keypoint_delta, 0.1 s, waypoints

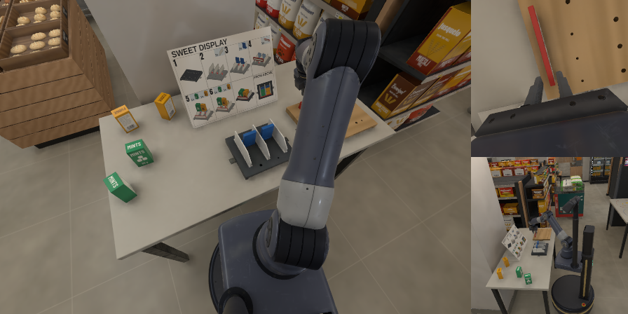R 300 562 646, 31 94 13, 42 -1 -91, 30. Base. Head -9 58. Camera 1505, 0 85 52, 100 0 0

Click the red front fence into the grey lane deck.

R503503502499500498500499498 B500500500 E499500
